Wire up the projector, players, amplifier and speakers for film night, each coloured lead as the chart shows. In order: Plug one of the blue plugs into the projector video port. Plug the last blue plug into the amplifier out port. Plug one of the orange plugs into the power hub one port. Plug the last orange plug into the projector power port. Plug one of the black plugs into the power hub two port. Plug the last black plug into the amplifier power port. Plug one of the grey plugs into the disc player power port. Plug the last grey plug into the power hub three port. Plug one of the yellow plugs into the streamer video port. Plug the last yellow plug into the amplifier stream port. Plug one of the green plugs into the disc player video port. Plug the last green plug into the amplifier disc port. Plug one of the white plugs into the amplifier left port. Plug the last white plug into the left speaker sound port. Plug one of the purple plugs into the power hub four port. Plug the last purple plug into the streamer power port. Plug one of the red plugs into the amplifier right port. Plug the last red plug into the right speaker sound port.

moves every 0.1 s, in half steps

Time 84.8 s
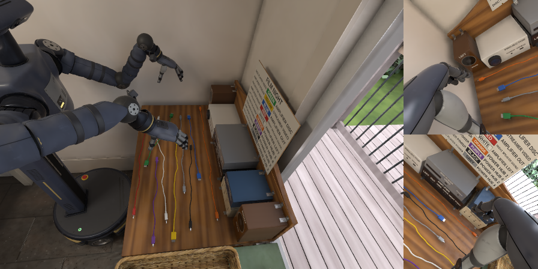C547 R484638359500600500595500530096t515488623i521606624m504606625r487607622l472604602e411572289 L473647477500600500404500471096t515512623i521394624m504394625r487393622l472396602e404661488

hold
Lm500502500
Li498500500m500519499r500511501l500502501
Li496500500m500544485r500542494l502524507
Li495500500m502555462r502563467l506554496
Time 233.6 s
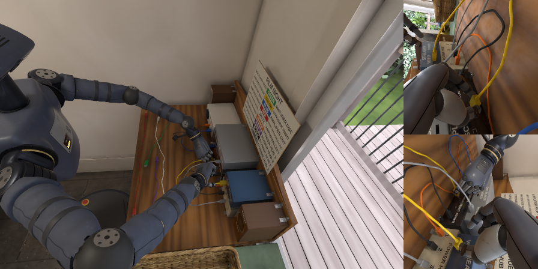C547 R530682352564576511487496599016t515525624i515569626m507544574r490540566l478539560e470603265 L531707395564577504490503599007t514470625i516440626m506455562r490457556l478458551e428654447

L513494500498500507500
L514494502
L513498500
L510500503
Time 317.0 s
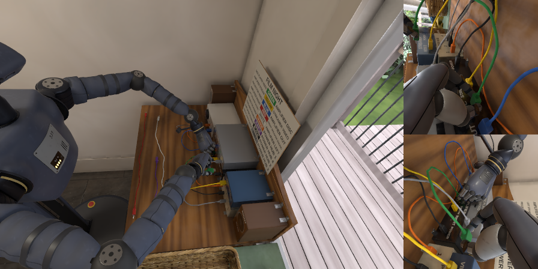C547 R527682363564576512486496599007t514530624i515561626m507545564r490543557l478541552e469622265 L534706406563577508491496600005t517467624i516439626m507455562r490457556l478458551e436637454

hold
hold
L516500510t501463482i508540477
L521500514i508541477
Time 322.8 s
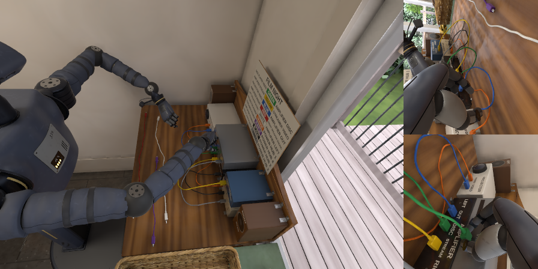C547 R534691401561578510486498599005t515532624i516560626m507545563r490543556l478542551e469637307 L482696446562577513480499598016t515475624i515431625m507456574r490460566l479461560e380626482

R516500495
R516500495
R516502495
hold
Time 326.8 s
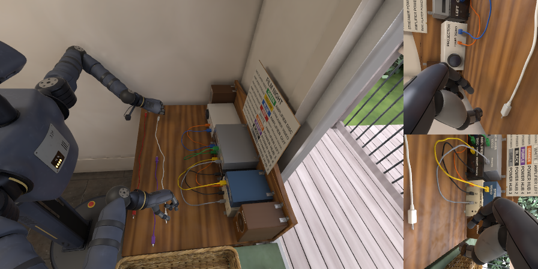C547 R490688316550578462562498578016t515525624i515569625m506544574r490540566l479539559e452636235 L456697468519577560404502527016t515475624i515431625m507456574r490460566l479461560e359626480

R476526445500536500500 L484512515500472500500
R481524454500536500500 L487512513500472500500
R487518467500532500500 L492512509500474500500
R491512476498526501500 L494514505500480500500
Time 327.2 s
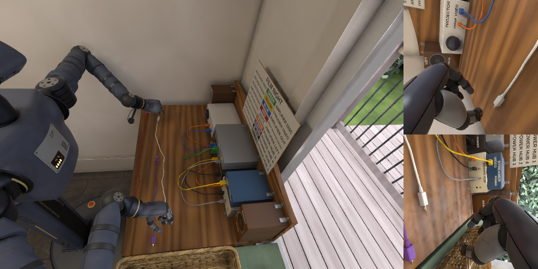C547 R486692306540578452579497561016t515525624i515569625m506544574r490540566l479539559e450641234 L453700470507578563400503508016t515475624i515431625m507456574r490460566l479461560e364626481

R495508484498516501500 L495518504500488500500
R495506491 L495516504
R496504495499502498500 L497508502
hold
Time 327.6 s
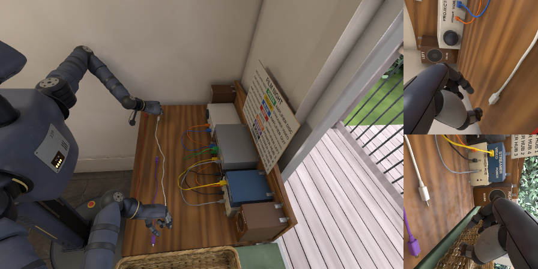C547 R485693304537578449582497556016t515525624i515569625m506544574r490540566l479539559e450643235 L452703471505578563400503504016t515475624i515431625m507456574r490460566l479461560e367626482

R500500500
hold
L502504499t500499500i500502500
L502514499t500494499i500505499m500500499l500500499
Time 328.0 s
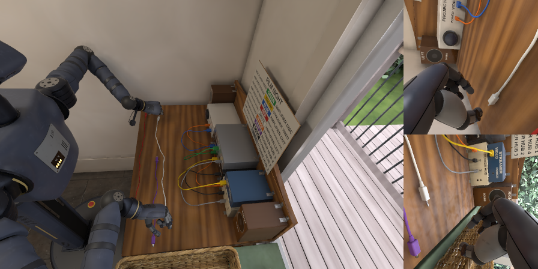C547 R485693304537577449582497557016t515525624i515569625m506544574r490540566l479539559e450643235 L453703471505578563400503504015t515474624i515432625m507456574r490460566l479461560e367626482

L500526500t500499500i500501500m499500500l500499500
L501536502t500497499i500503499
L503540500t501488497i502512497m500500498r500499498l500500498
L503536500t500501500i500499500m500500501r500500501l500501500
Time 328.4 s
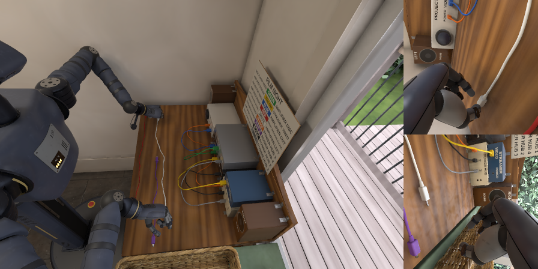C547 R485693304537577449582497557016t515525624i515569625m506544574r490540566l479539559e450643235 L453711471505578563400503504002t516466622i516441623m506456573r490459565l479461559e373626482

L502528499t501493499i501506499m500500499r500500499l500500499e519508498
L500518500498500501500t499504502i499496502m500500501r500500501l500500501e509508498
L499510498t501493498i501507498m500500499r500500499l500499499e500506497
Lt500505501i499496501m500500501r500500501l500500501
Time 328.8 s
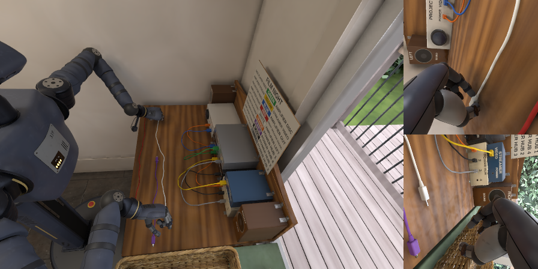C547 R485693304538577449582497557016t515525624i515569625m506544574r490540566l479539559e450643235 L453714471505578562400502504002t515465623i516440624m506456573r490460565l478461559e376628482

L498504501t501506501i499495501
Lt500508502
Lt501507502i499494501
Lt501499501i500501501
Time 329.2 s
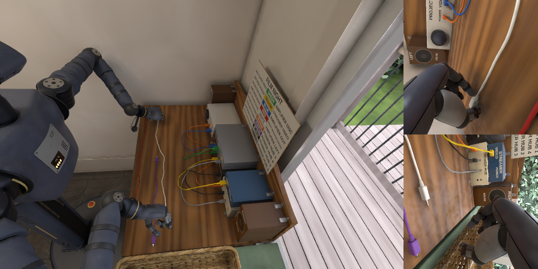C547 R485693304537577449582497557016t515525624i515569625m506544574r490540566l479539559e450643235 L453714470505578562400502504010t514470624i515435625m506456574r490460566l478461560e376628482

L499504506t501496501
Li500504500
Lt502494500i501506500
L499504506t502494500i501506500
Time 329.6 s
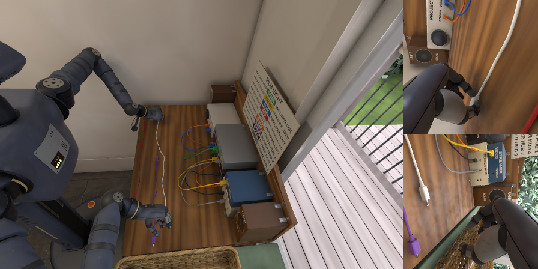C547 R485693304537577449582497557016t515525624i515569625m506544574r490540566l479539559e450643235 L454714471505578562400503505004t514466625i515438626m506456574r490460566l478461560e376628482

Lt502494500i501507500
L497506505t501494499i501508499
Lt502491497i502510497l501500499
Lt503482493i504520492m500500497r500500497l501500497
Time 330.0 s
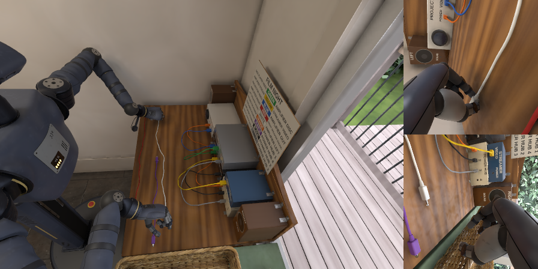C547 R485693304537577449582497557016t515525624i515569625m506544574r490540566l479539559e450643235 L454714471505578562400503505000t514463625i516440627m506456574r490460566l479461559e375628482

Lt504474488i506528486
Li505529486m500500497r500500497l501500497
Lt504474488i505529486m500500497r500500497l501500497
Lm500500497
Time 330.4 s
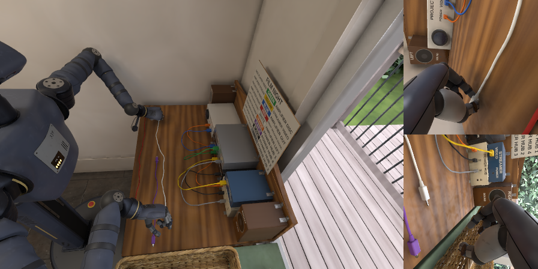C547 R485693304537577449582497557016t515525624i515569625m506544574r490540566l479539559e450643235 L454714471505578562400503505000t514462624i516441626m506456570r491460562l480461555e375628482

Lt504474489m500500497r500500497l500500498
Lm500500497r499500497l500500498
hold
L497500502m500500497r500499498l500499498
L497486502
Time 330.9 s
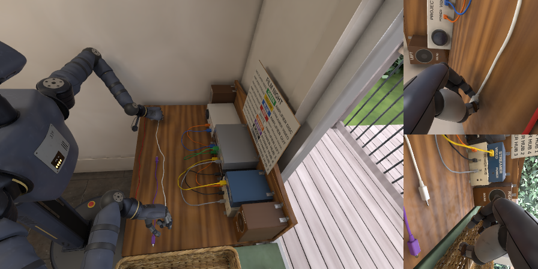C547 R485693304537577449582497557016t515525624i515569625m506544574r490540566l479539559e450643235 L454714471505578562400503504000t514462624i516442626m506456566r490460558l479460553e375628482

L501464502501506502500m500500497r500499498
L508442497500520500500t504479491i504523490r499499498l500499499
L517432492500530500500t502487496i502516495m500499498
L525436490502536499500t503487496r500499499l500499499
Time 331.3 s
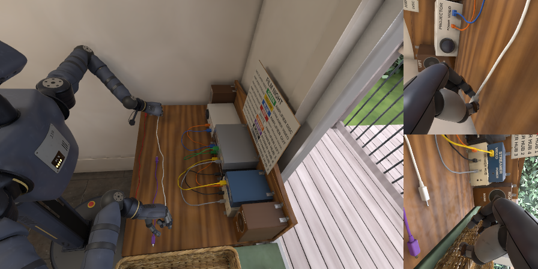C547 R485693304537577449582497557016t515525624i515569625m506544574r490540566l479539559e450643235 L455703471512578562401502517000t514462624i516441626m506455563r490459556l478459551e366625481

L536444487502538499500t503488496i503515495r500498499
L543456484500538500500t503484494i503517493l500499500
L549464481500538500500t503481493i504519492
L555472479500538500500t503478491i503521491
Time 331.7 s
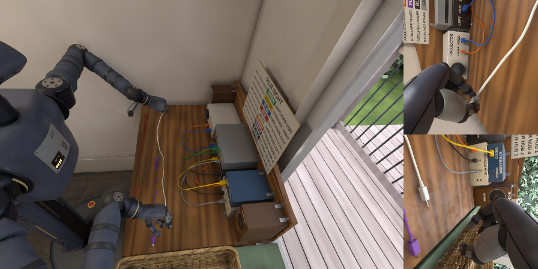C547 R485693304537577449582497557016t515525624i515569625m506544574r490540566l479539559e450643235 L465693467529577556410502544000t514463624i517442626m506455563r490457556l478458551e362624481

L560480476502538499500t503475490i503524489
L564488472503538500500t505473489i501526488
L569494468501538502500t507479492i501521491
L572500466500538500500t507485495i501516494
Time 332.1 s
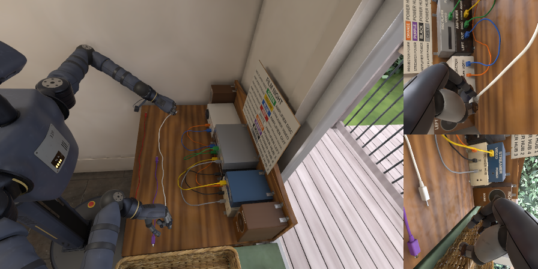C547 R485693304537577449582497557016t515525624i515569625m506544574r490540566l479539559e450643235 L479690461543577547426501567000t512462624i517442626m506455563r490457556l478458551e372625482

L573506463502538499500i502516494
L573512460502538499500
L572516458500538500500t504486495i502514495e586496493
L569520458500536500500t503486495e584500487
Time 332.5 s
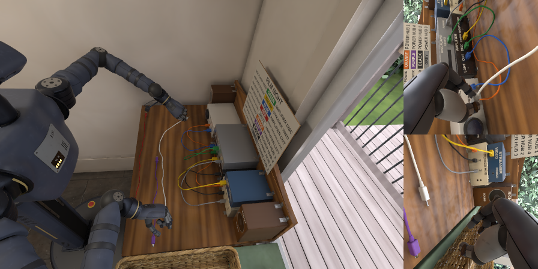C547 R485693304538577449582497557016t515525624i515569625m506544574r490540566l479539559e450643235 L495693452555577533447501585000t515463625i516442626m506455563r490457556l478458551e388626481

L566522458502534499500t502485495i502515495e576518483
L564530452501536502500t502486495i502514495
L565534446500538500500
L564536442499538498500
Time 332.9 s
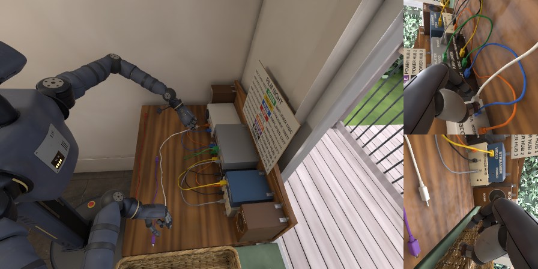C547 R485693304538577449582497557016t515525624i515569625m506544574r490540566l479539559e450643235 L510698441561577518471500596000t515463624i516442626m506455563r490457556l478458551e405632476

L558538441502536499500t502485495i502515495
L551538442502526499500t502486495i502514495
L543534448502512499500
L535520470
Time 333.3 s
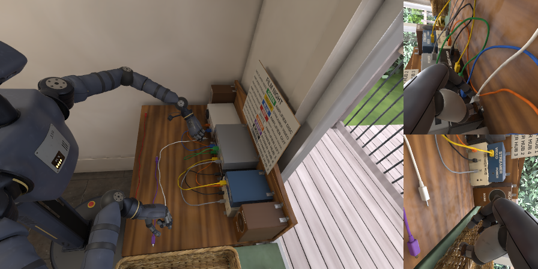C547 R485693304537577449582497557016t515525624i515569625m506544574r490540566l479539559e450643235 L522707428564577507489500599000t515464624i516442626m506455563r490457556l478458551e419642467

L527506492
L514500502500500500500
hold
hold
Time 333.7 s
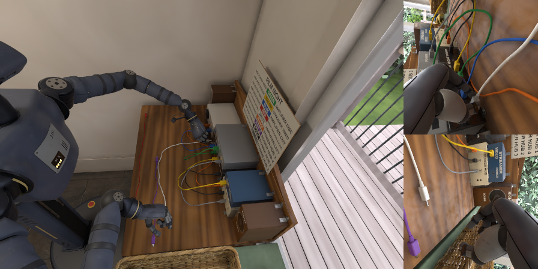C547 R485693304537577449582497557016t515525624i515569625m506544574r490540566l479539559e450643235 L525708427564577507489500599000t515464624i516442626m506455563r490457556l478458551e422644465

hold
L504496502
L507496502
L510496503
L508498501
